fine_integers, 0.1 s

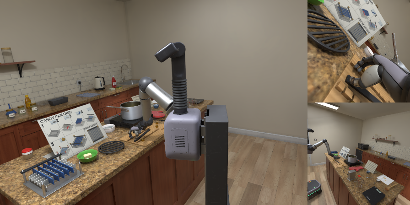R 463 -394 34, 23 -9 -97, 91 -32 25, 26, tips 12 21 104, 20 59 105, 5 59 106, -8 34 55. Base. Camera -96 906 657, 28 -93 -26, -96 -27 -8
46313,-39408,3367,23874,16931,2040,2572,1221,2085,10399,2026,5915,10520,474,5920,10550,-825,3379,5511,0,0,0

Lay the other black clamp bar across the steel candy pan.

46141,-39791,3576,23953,17041,2009,4044,1216,611,10516,2029,5920,10519,470,5913,10548,-822,3378,5498,11,11,2
